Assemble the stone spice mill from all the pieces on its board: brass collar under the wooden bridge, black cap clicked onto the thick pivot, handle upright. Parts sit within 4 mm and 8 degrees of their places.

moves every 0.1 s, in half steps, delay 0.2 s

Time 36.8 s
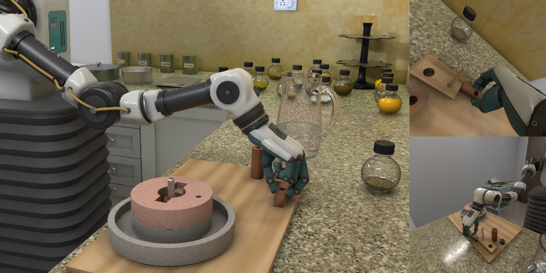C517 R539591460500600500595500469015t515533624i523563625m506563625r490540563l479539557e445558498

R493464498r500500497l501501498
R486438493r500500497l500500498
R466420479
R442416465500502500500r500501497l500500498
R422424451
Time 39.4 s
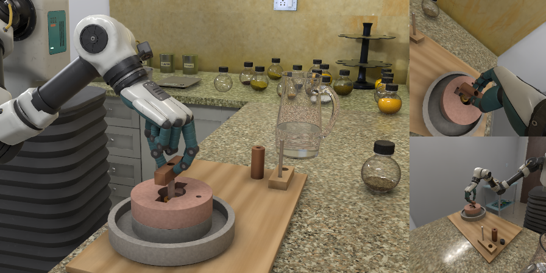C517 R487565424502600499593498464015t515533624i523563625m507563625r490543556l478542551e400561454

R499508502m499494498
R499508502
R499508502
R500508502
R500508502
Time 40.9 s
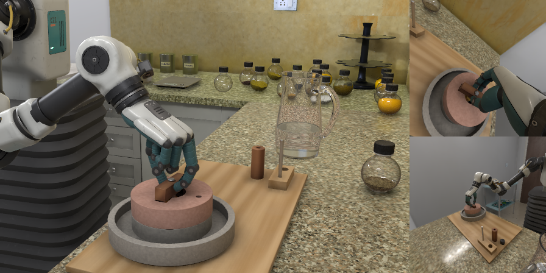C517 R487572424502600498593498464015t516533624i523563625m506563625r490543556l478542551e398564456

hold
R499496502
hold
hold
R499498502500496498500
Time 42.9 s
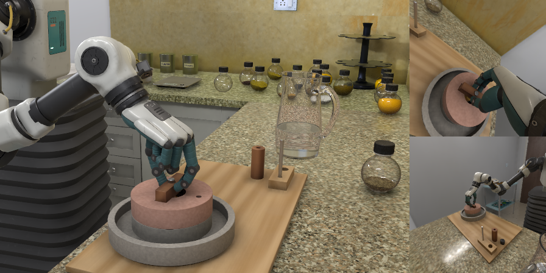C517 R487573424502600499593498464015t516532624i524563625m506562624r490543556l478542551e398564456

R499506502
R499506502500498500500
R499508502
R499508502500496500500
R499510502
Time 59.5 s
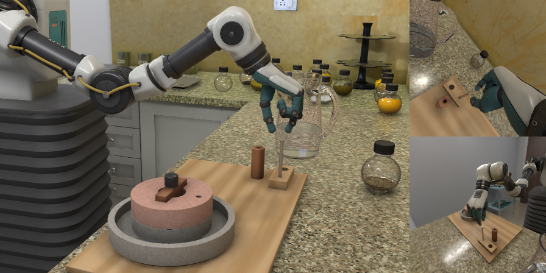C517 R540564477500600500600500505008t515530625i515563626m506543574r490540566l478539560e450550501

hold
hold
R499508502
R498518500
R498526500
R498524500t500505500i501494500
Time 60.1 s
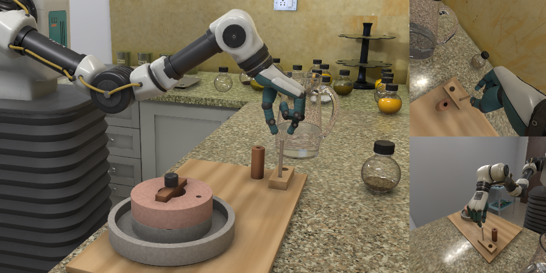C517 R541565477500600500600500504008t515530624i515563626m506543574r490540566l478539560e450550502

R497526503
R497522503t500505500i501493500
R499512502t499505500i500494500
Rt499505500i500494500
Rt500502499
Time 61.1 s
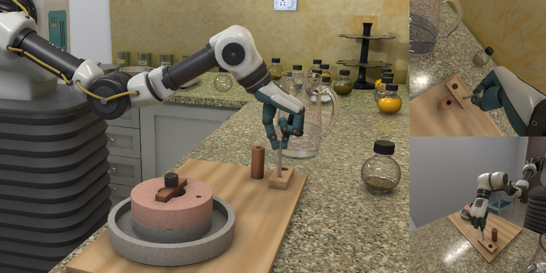C517 R541573477500600500600500504000t515534625i517551625m506543573r490540564l479539559e449553502

R499488502t502511497i501497498m500500497l500500498
R499474502t502510498i500499499m500500497r500500497l500500498
R499456502i500499499m500500497r500501498
R493440498m500501498l500501499
R485428487i500498499l500501499
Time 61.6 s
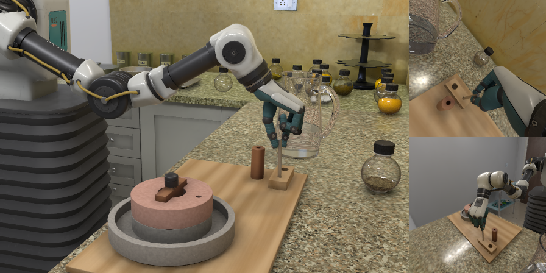C517 R541571477500600500600500504000t515534625i517551625m506543568r490540560l479539555e449552502

R471428466
R455432443
R443446425
R437456419
R435466417
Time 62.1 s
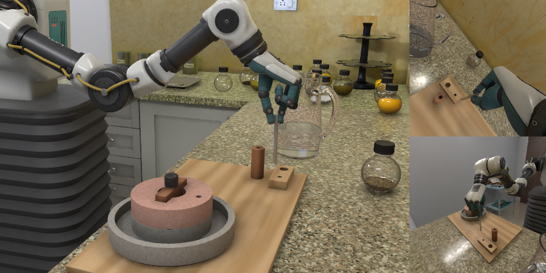C517 R536556471500600500600500504000t515534625i516552626m506544566r490541559l479540553e450548497

R432474416
R432480416
R432484414
R432486414
R432492414
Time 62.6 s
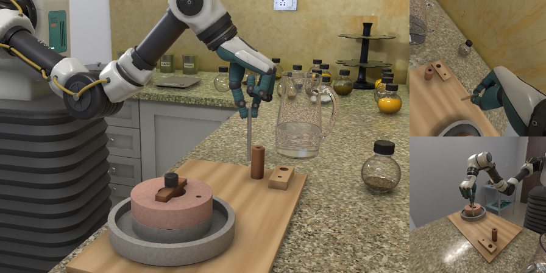C517 R518549447500600500600500504000t515534625i516552626m506544566r490541559l479540553e440548474

R434498415
R435502417
R444508431
R460514452
R477512475
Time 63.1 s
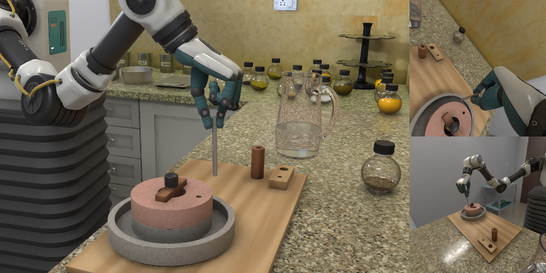C517 R504548427500600500600500505000t515534625i516552626m506544566r490541559l479540553e427547460

R490506492
hold
hold
hold
R503500503499500502500
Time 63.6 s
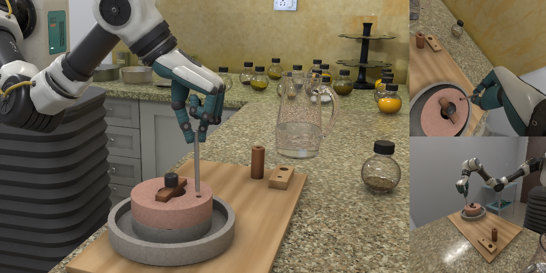C517 R498551420500600500600500505000t515534625i516552626m506544566r490541559l479540553e421547455

R505502505497500505500
R506502507
hold
R499496502
hold
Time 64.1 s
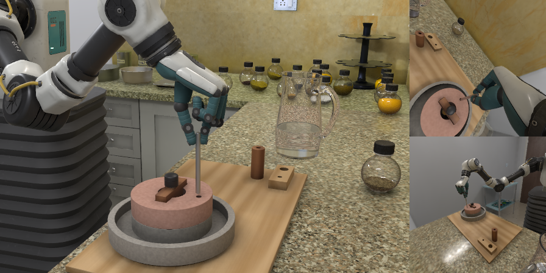C517 R499552420498600499600502504000t515534625i516552626m506544566r490541559l479540553e423547456

hold
hold
R499498502
R499500502
R499504502
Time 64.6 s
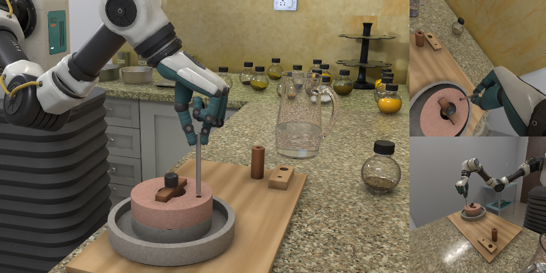C517 R499552420498600499600502504000t515534625i516552626m506544566r490541559l479540553e423547456

R499502502
R499502502
R499502504
R499504504
R497504505
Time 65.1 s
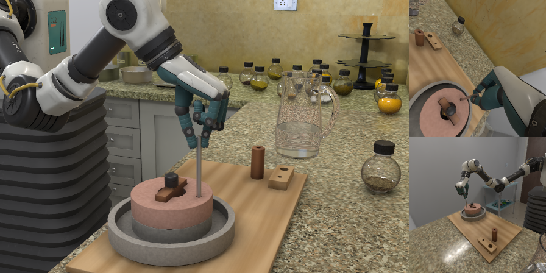C517 R499553420498600499600502504000t515535625i516552626m506544566r490541559l479540553e423548456

R497506503t502511496i501497498r499501499
R498496500t502512496i501496498m500500499l500501499
Ri501496498m500500498r500501498
Ri501496498r500501498l500501498
Ri500496498
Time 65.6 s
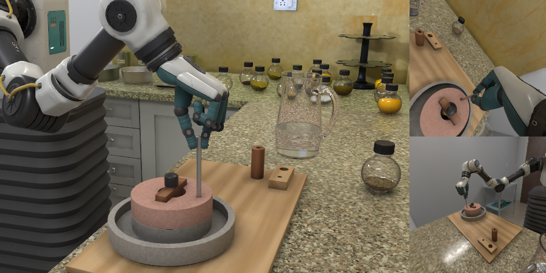C517 R499554420498600499600502504000t515535625i517552626m506544565r490542558l478541553e422548456

R497496505
hold
R497494503t501507498i500498499r500500501l501500501
R497490503499500496500m500500501l501499502
R497488503500500492500t501506498i500499499m500500502r500499502
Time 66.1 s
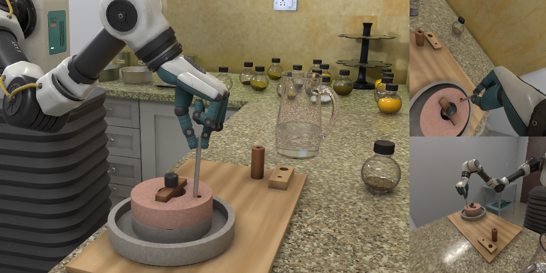C517 R499554420498600499600502504000t515535625i516552626m506544564r490542556l478542551e423548457

R494488501501500487500t501507498i500499499m500500503r500499502l500499502
R494490501502500489500i500499499
R497492503501500494500i500499499r500500501
Ri500499499m500500501r500500501
Ri500499499
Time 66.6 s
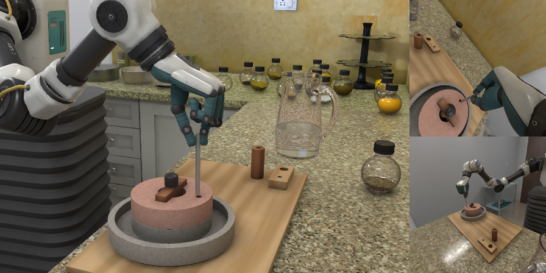C517 R499552420505600500600495505000t515534625i516552626m506544567r490541559l478540554e418549454

R499496502i500499499
Ri500499499l501500501
R497498503
R497500505
R499502504
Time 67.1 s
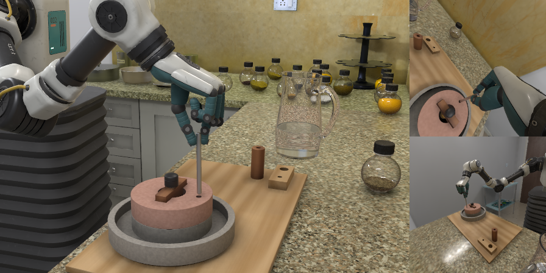C517 R499552420505600500600495505000t515534625i516552626m506544568r490541560l479540555e418549454

R499502504
R499502504
R499502502
R499502502
R499502502
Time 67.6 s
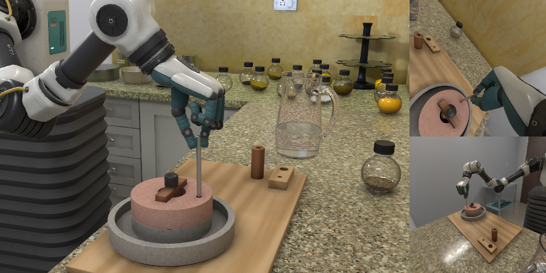C517 R499554420505600500600495505000t515534625i516552626m506544568r490541560l479540555e417550454

R499504502
R498504500
R498506500
R499496502t501509497i500498498l500500499
Rt501510497i500497498m500500499r500500499
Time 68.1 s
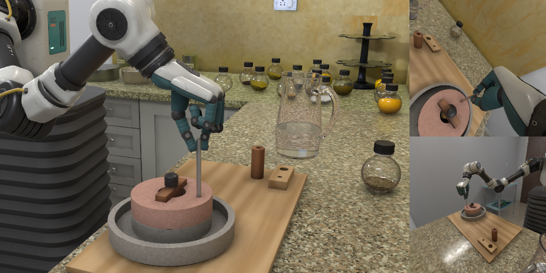C517 R499555420506600499600494504000t515535625i516552626m506544568r490541560l479540555e417550454

hold
Rt501509497m500500498r500501498l500500499
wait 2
Rt501508498i501498499
Rt500503499i500499500
R499494502t500499500i500501500
Rt500497500i499503501
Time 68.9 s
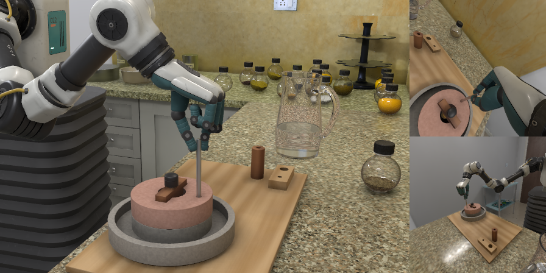C517 R499555420505600500600495505000t515535624i516552626m506544566r490542558l478540553e417550454

Rt500496500i499505501
Rt500495500i498511500m500500503r500499503l500500502
Rt500498500i499508499m500500506r500499505l500499504
Rt500502500i500504499m500499506r500500504
Rt500502500i500504500m500499504r500500503l501499503
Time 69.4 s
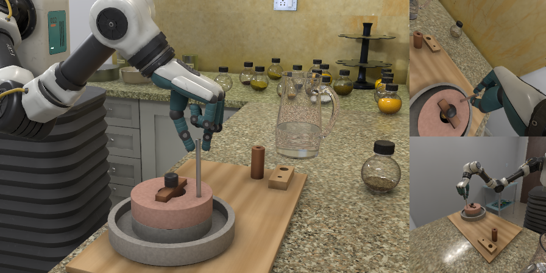C517 R499554420505600500600495504006t515530624i516557627m506544566r490542559l478540554e417550454

R499488502t500489500i500515500m500500502l501499502
R497478503i499514500m500500502r500500502l500500502
R495466503r500500502l500500501
R490458502r500499501
R480462503499500504500r500499501
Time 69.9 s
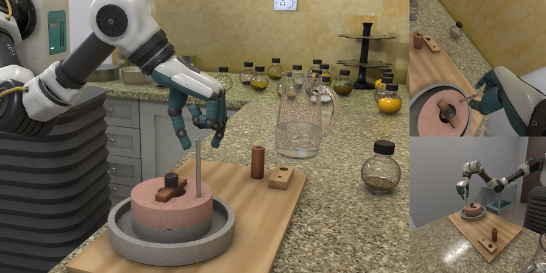C517 R499553420505600500600495505021t515522625i515573626m506544573r490541564l479539559e417549454

R469474501499500506500
R463490501502500508500
R463500501501500506500
R474502502501500504500
hold
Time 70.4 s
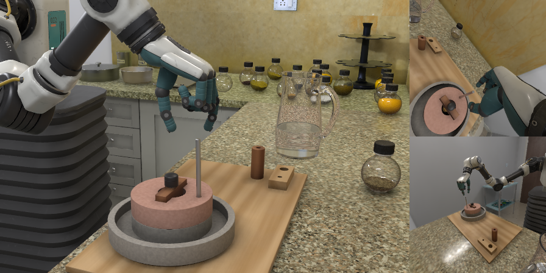C517 R494546420502600500600498504026t515518624i515575626m506543574r490540566l479539559e416546452

hold
hold
R500500502
R498506500
R498510500
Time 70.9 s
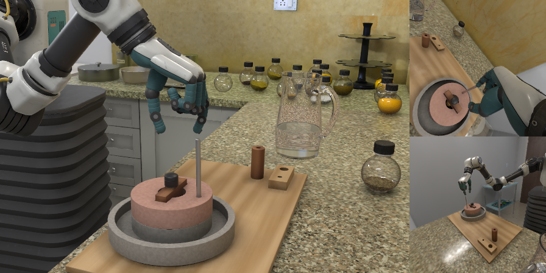C517 R491547420500600500600500504026t515518624i515575626m506543574r490540566l479539559e413547450

R498510500
R498510500
R498518500
R500526500
R500532500
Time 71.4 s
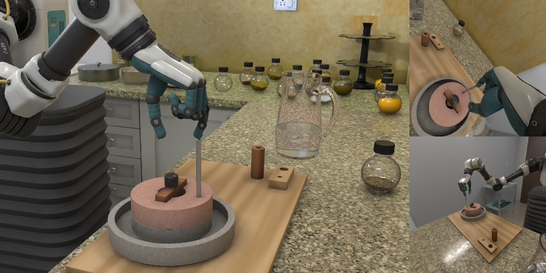C517 R491550419501600500600499504026t515518624i515575626m506543574r490540566l479539559e411548450

R498534500
R496534501i501500500
R499532502
R497534503
R497534503
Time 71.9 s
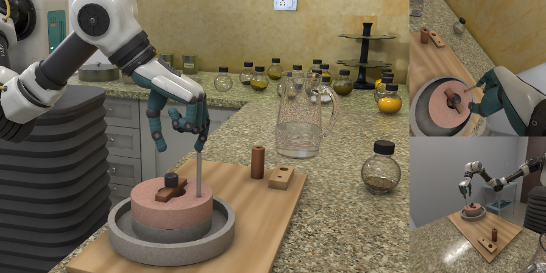C517 R491555419502600500600498504026t515518624i515575625m506543574r490540566l479539559e409550450

hold
R500534498
hold
Ri500500501
Ri500500501
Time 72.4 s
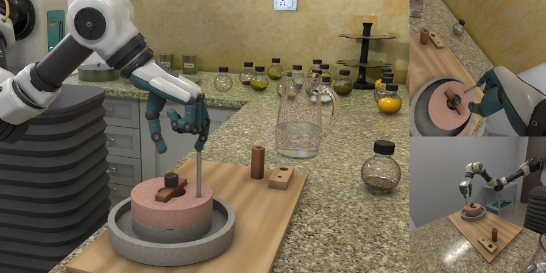C517 R491555420505600499600495505026t515518624i515576625m506543574r490540566l479539559e407551450

R498526500
R498512500
R499494502
R501474506i500499501
R513464528t500503500i500498500
R530464565499498502500t500509499i500493499m500500498r500500499l500500499
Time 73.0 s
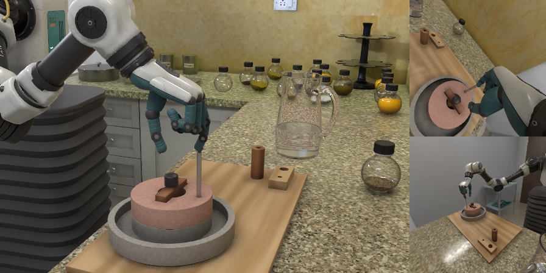C517 R491554419502600500600498504026t515518624i515576625m506543574r490540566l479539559e410550450

R546480594499496502500t500501500i500499500m500500501r499500500l501500500
R554494604498494500500m500500501l500500501
R559502605500494500500r500500501
R556510604
R554512602500496500500
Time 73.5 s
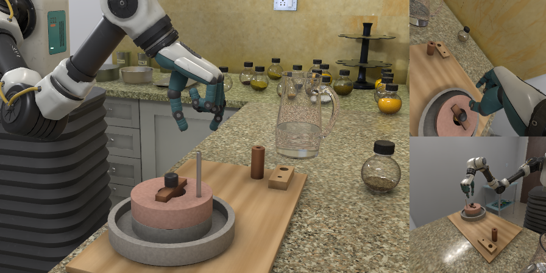C517 R500550434500600500600500507022t515522624i515573626m506543574r490540566l479539559e423553460

R554516604500496500500
R554520602500496500500
R554526604500496500500
R554530602500496500500
R553534598500496500500
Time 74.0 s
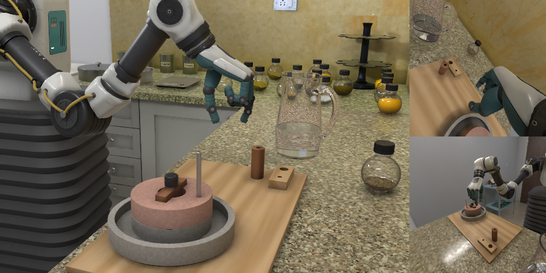C517 R514554459500600500599500510023t515520624i515574626m506543574r490540566l478539560e438558482

R549544593500496500500
R546554586
R535556566498496500500
R520550540
R509536518
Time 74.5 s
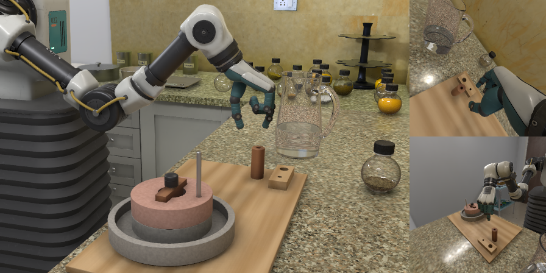C517 R527564483500600500599500513023t515520624i515574626m506543574r490540566l478539560e444560504

hold
R499502502
hold
hold
R499508502
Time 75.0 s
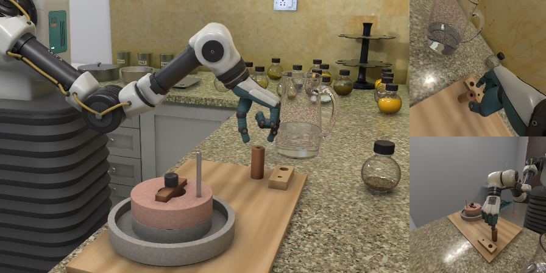C517 R530573488500600500599500515023t515520624i515574626m506543574r490540566l478539560e443562509

R500518502
R500528500
R498526500t500506500i500494500
R499526502
R499520502t500506500i500494500
R499512502t500505500i500494500
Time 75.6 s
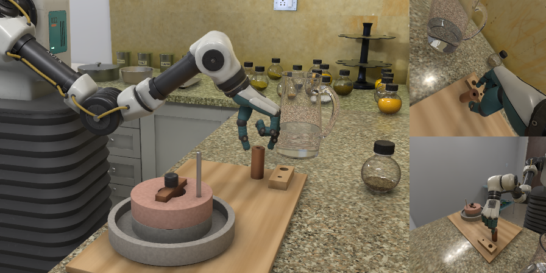C517 R530578488500600500599501515019t515523625i515571626m506543574r490540566l478539560e441565509

Rt500501500i500494500
Rt500502499i500496499
Rt501507498i501492497m500500498r500500498l501500498
Rt501513497i501490497m500500497r500500497
R499498502i501490497m500500497r500500497l501501497
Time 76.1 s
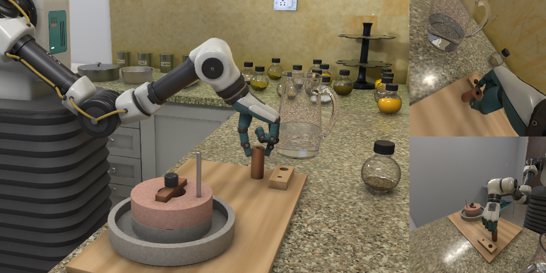C517 R530581488500600500599500515014t515526624i515566626m506543574r490540566l478539560e441566509

Rm500500497r500500497
R499494502i502489497m500500497r500500497l501500497
R499486502m500500497r500500497l500500498
R498468500m500500497r500500497l500500498
R495442495m500500497r500500497l500500498
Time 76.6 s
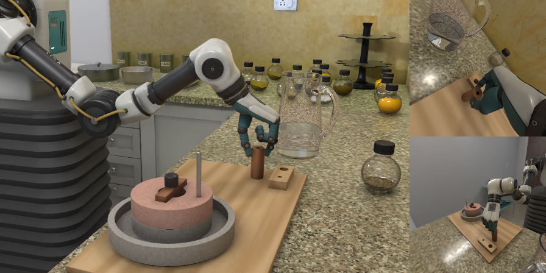C517 R530581488500600500599500515012t515527624i515566625m506544570r490540562l479540556e441566509

R489422482500502498500
R480408462m500500497r500501498l500501498
R471408441500502500500
R464416428500504500500
R460428419m500501498r499501499l500501499
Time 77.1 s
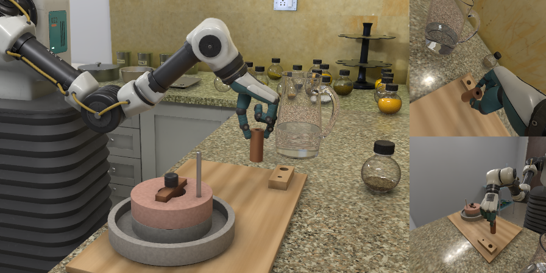C517 R527565482500600500599500514012t515527624i515566625m507544565r490541558l479540552e444559502

R456436414500504500500
R455442410
R455446408500504500500m500501500r500501499
R453454407500504500500
R452458405500504500500
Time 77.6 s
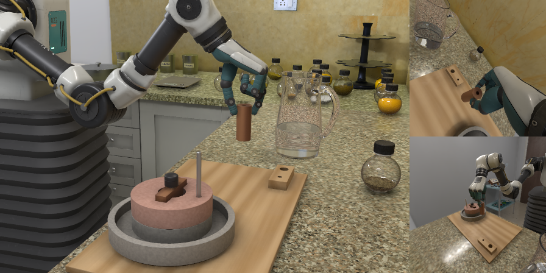C517 R519550463500600500599500511013t515527624i515566625m507545563r490542557l478541551e443554486

R452464403500504500500
R451466401500504500500
R452472403500506500500
R452478405
R460488419500504500500
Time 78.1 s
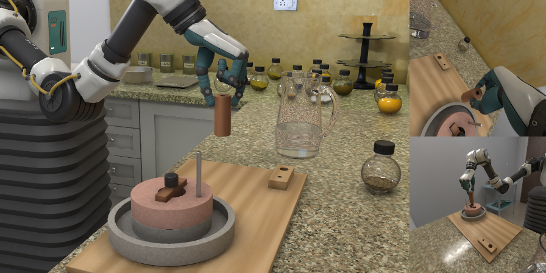C517 R507541438500600500600500508013t515527624i515566625m506545563r490542556l478541551e434546466

R469500442
R482504467
R491502488
hold
hold
